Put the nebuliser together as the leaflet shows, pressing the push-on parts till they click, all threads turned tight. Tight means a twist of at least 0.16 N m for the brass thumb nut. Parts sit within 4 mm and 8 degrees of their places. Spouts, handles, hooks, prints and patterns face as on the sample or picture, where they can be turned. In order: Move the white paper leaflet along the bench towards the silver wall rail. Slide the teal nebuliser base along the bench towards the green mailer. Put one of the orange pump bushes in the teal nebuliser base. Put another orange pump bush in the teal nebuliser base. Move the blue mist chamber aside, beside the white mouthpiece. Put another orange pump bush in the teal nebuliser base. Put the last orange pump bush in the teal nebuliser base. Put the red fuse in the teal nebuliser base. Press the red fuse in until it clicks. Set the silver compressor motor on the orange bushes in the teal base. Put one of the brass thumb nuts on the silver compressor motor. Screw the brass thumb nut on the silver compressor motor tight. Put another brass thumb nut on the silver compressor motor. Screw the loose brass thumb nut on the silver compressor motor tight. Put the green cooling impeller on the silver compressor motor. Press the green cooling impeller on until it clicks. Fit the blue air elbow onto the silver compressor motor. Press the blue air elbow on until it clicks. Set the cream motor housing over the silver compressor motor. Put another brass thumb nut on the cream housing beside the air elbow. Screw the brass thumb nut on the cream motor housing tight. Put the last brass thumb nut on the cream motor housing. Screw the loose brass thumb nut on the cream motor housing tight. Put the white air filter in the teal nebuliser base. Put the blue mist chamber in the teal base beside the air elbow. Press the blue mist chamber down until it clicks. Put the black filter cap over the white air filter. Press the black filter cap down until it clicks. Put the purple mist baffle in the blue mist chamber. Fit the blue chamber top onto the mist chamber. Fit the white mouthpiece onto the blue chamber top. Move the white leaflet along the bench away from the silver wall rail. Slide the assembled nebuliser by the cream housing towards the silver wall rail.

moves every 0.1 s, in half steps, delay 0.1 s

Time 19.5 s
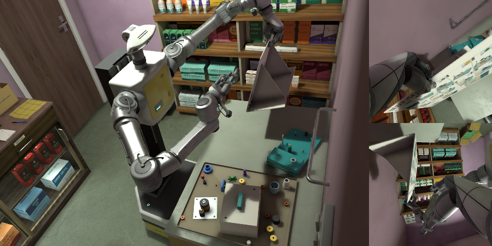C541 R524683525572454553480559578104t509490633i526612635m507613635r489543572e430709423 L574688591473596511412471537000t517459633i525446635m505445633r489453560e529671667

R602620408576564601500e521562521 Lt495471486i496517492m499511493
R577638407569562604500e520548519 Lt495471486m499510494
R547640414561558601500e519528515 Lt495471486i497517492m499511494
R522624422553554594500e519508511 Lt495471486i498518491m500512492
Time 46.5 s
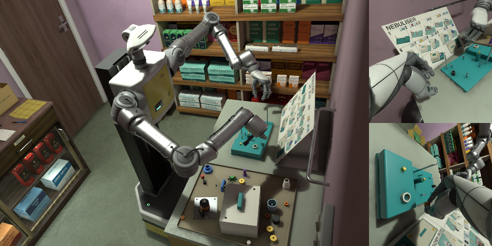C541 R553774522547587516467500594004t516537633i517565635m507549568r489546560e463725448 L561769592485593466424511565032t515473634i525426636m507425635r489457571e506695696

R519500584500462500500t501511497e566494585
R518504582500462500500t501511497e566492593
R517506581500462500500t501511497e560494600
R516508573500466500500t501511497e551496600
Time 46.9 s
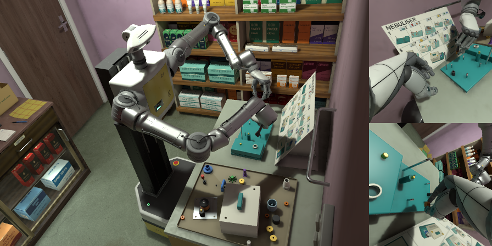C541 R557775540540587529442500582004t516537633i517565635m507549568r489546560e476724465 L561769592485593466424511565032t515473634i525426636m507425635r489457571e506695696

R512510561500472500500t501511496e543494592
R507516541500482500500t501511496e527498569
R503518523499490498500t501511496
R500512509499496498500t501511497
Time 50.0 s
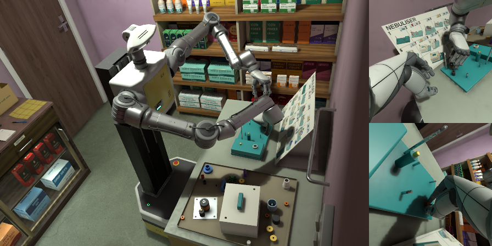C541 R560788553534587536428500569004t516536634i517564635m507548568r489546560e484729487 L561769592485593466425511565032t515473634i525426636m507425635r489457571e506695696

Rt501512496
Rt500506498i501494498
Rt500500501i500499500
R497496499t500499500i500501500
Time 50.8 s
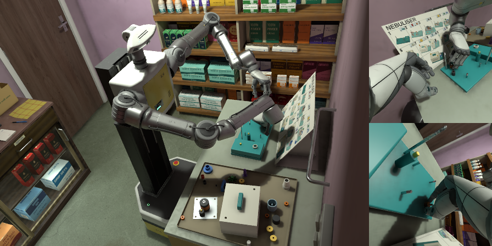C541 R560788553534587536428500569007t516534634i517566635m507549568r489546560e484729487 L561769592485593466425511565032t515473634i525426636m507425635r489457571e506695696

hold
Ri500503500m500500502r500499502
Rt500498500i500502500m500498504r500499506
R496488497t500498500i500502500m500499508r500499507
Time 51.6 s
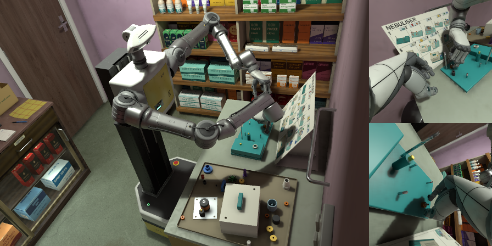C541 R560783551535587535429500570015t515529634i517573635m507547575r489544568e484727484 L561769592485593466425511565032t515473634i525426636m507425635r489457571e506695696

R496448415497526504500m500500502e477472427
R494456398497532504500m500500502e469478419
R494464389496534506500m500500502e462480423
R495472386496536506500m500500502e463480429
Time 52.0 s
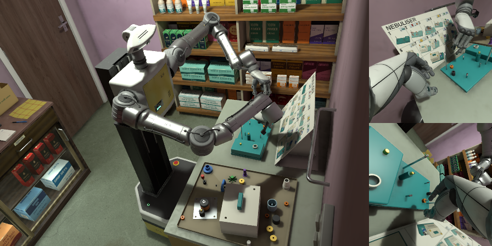C541 R560773535538589527442500582015t515529634i517573635m507547577r489543571e479721468 L561768592485593466425511565032t515473634i525426636m507425635r489457571e506695696

R498478387497536508500m500500502
R497482385499536507500m500501502
R496486384499536507500
R496492384496536506500
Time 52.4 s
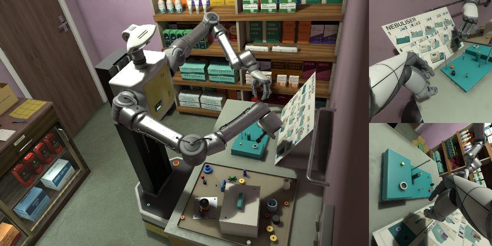C541 R560768512539591515465500594015t515529634i517573635m507547579r489543571e470718454 L561769592485593466425511565032t515473634i525426636m507425635r489457571e506695696

R497494385496536506500e464482458
R496498384499536507500
R498500383499536507500
R496504384499536507500
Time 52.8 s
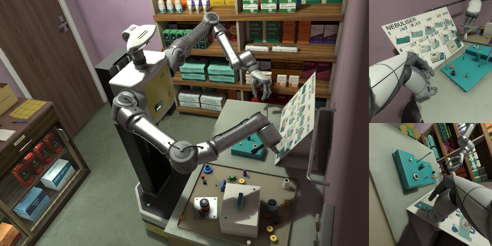C541 R560767490537593505487500599015t515529634i517573635m507547580r489543571e462715444 L561769592485593466425511565032t515473634i525426636m507425635r489457571e506695696

R498508383499538507500
R499512385501538506500e481498485
R498516387501536506500e491498491
R498524387501534506500e499500498
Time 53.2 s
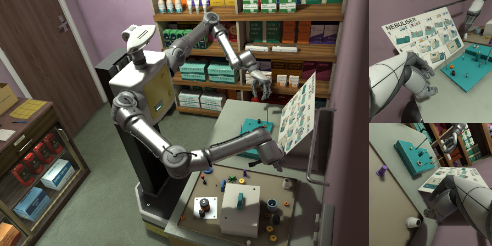C541 R560769463531595495516499599015t515529634i517573635m507547580r489543571e456714439 L561768592485593466425511565032t515473634i525426636m507425635r489457571e506695696

R496532388501534506500e506506504
R497540403501532506500
R498548423500526504500
R498550450499516503500
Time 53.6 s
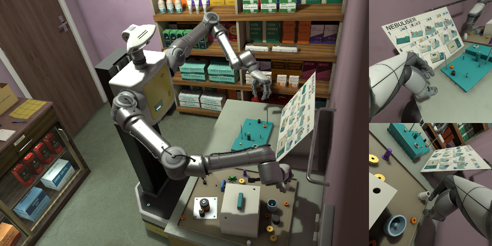C541 R559774443526596491536499593015t515529634i517573635m507547580r489543571e456715439 L561769592485593466424511565032t515473634i525426636m507425635r489457571e506695696

R498546474498508501500
R497530490
R497514499
hold
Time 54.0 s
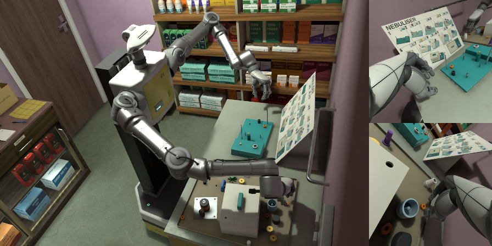C541 R559785433522597489546500589015t515529634i517573635m507547580r489543571e458719442 L561769592485593466424511565032t515473634i525426636m507425635r489457571e506695696

hold
hold
R498510501500502500500
R498520501t500501500i500499500
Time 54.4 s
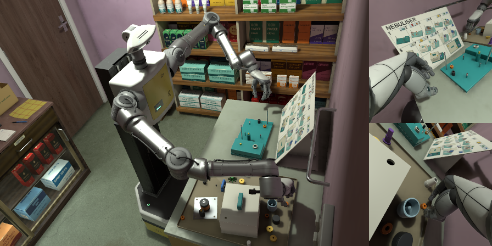C541 R559786433522597488546500589015t515529634i517573635m507547580r489543571e458720442 L561769592485593466425511565032t515473634i525426636m507425635r489457571e506695696

R496524502t501504500i500495500
R496518502
R496510500t501504500i500495500
Rt500503500i500495500
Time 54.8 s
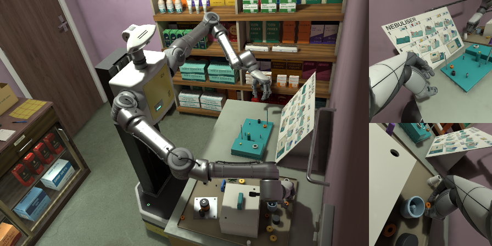C541 R560790433522597488547500588010t516532634i517569635m507547580r489543571e459722444 L561769592485593466425511565032t515473634i525426636m507425635r489457571e506695696

Rt500503500
Rt500503501
Rt500501500i501497499
Rt500506498i501492497m500500499r500500499
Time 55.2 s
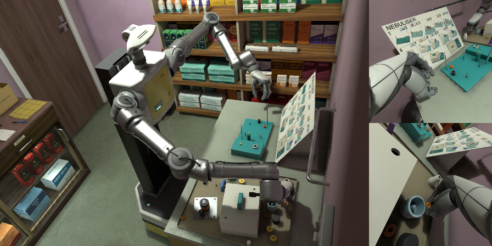C541 R560790433522597488547500588006t516535635i517566636m507547580r489543571e459722444 L561769592485593466425511565032t515473634i525426636m507425635r489457571e506695696

R498496501t501511496i502487496m500500496r500500497
R497482504t500509497i501491497
R496464506t500505499i501496499m500500497r500500497
R493448517t500504499m500500497r500500497e485474478
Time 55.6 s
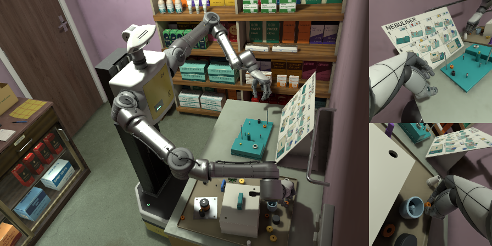C541 R560790433522597488547500588004t516536634i517563635m507548577r489543569e459722444 L561769592485593466425511565032t515473634i525426636m507425635r489457571e506695696

R493440535t500504499i501495499m500500497r500500497e479470475
R492440555m500500497r500500497e476472474
R491446576t500506499m500500497r500501497e476478478
R490458594t501508498i501493498m500500497e483480484
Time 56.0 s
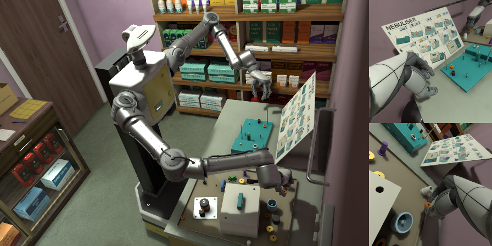C541 R559777442522597487547501588005t516535634i517564635m507548573r489544565e454716437 L561769592485593466425511565032t515473634i525426636m507425635r489457571e506695696

R489466604t501507498m500500497
R489476608t501508498i501492498r500501498
R489482608t501509497i501490497m500501498
R489488608t501507498i501492498m500501498
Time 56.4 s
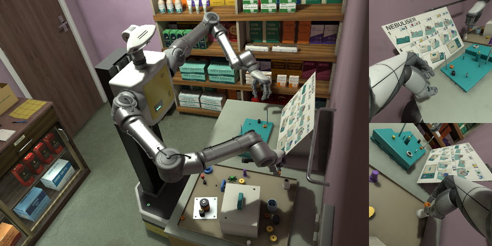C541 R557771463522597487547501588004t516536634i517564636m507548570r489545562e450712434 L561769592485593466425511565032t515473634i525426636m507425635r489457571e506695696

R487492609t501505498i501494498m500500499r500501499
R488496611i501495498m500499501r500501500e520496514
R487500609t501505499r500500501
R489502608t501506499
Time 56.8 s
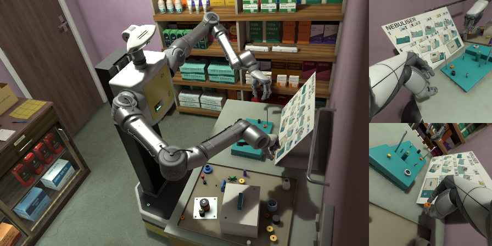C541 R555770483522597487547501588005t516535634i517563635m507548569r489546561e453711436 L561769592485593466425511565032t515473634i525426636m507425635r489457571e506695696

R489504610
R489506608
R487508609
R486514607
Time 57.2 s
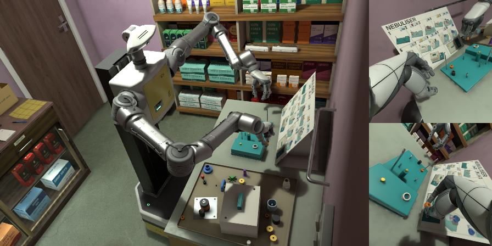C541 R554771505522597488547501588005t516535634i517564635m507548570r489546562e459713441 L561769592485593466425511565032t515473634i525426636m507425635r489457571e506695696

R488516602
R490518592
R491518576
R493522550
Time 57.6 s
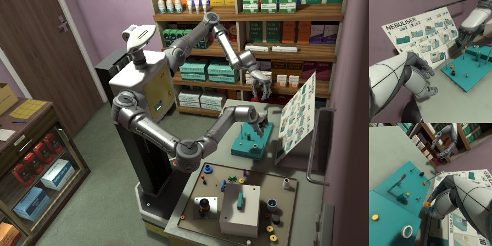C541 R552775528522597488547501588005t516535634i517564635m507548570r489546562e466719450 L561769592485593466425511565032t515473634i525426636m507425635r489457571e506695696

R494522528
R496514511
R497502504501500497500
hold
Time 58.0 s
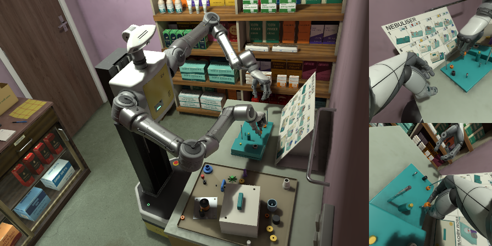C541 R551779534522597488547500588005t516535634i517564635m507548570r489546562e469724454 L561769592485593466425511565032t515473634i525426636m507425635r489457571e506695696

hold
R499504498
R499510498
R499514498
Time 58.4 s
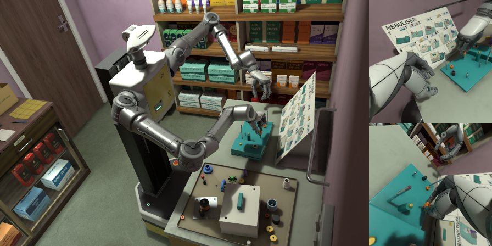C541 R551779534523597488547500588005t516535634i517564635m507548570r489546562e468724454 L561769592485593466425511565032t515473634i525426636m507425635r489457571e506695696

R497512499
R497514499
R497514499
R497514499
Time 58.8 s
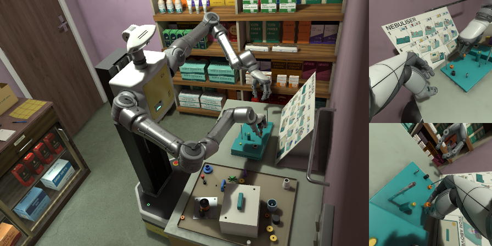C541 R551783534523597488547500588005t516535634i517564635m507548570r489546562e468726454 L561769592485593466425511565032t515473634i525426636m507425635r489457571e506695696

R498512501
R498512501
R497512499
R497512499
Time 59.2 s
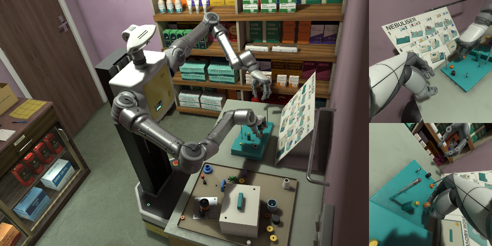C541 R552785534523597488547500588005t516535634i517564635m507548570r489546562e468728455 L561769592485593466425511565032t515473634i525426636m507425635r489457571e506695696

R497512499
R497508499
R497502499
Rt502507498
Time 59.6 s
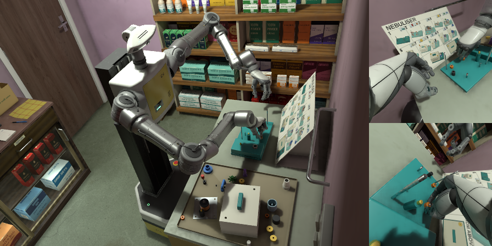C541 R552788534523597488547500588005t516535634i517564635m507548570r489546562e467730455 L561769592485593466425511565032t515473634i525426636m507425635r489457571e506695696

Rt502508498i501493498
Rt502507498i501494498m500500499r500500499
Rt500502500i500498500m500500499r500500499
R497498499t500499500i500501500m500500501r500500501
